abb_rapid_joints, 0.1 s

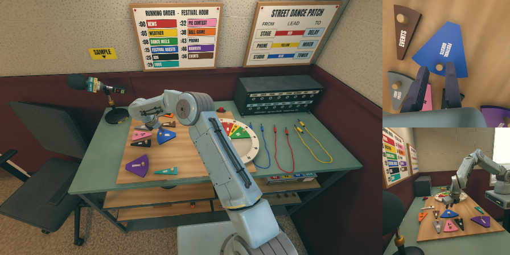R joints -18 60 31 69 149 -84 148, 640 279 84, 20 -37 -91, -87 -49 1, 28. Torso joints 562. Camera 21 178 703, 71 -7 -71, -9 -100 0
MoveAbsJ [-17.8,60.1,30.9,69.2,148.7,-84.3,147.6], vmax, fine, tool0;
g_MoveTo 27.6;
Set_torso [562.3];

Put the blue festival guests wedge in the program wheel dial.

MoveAbsJ [-18.6,61.6,31.1,68.3,147.4,-83.7,148.1], vmax, fine, tool0;
